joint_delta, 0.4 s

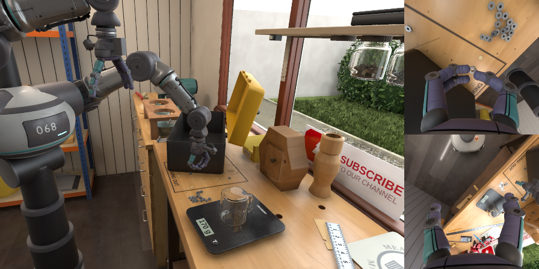R joints 143 -12 56 41 155 106 135, 324 23 357, 0 0 -100, 0 100 0, 83, tips 0 -50 96, 8 49 97, -8 49 97. L joints 123 13 -6 78 -4 -44 58, 398 278 66, 0 0 -100, -35 -94 0, 4, tips 0 8 84, 8 -7 86, -8 -7 85. Torso joints 390. Camera 722 -346 462, -42 83 -37, 89 46 3

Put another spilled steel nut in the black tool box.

R499499500497500501500500 L649566426549465421429496t500498500i500503498m500499500
